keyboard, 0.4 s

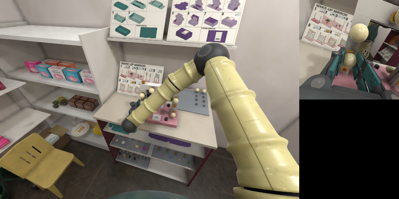R -56 547 625, 23 18 96, 97 0 -24, 32. Base. Camera 676, 0 63 78, 100 0 0

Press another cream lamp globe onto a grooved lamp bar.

> d3 f3 w11 x32
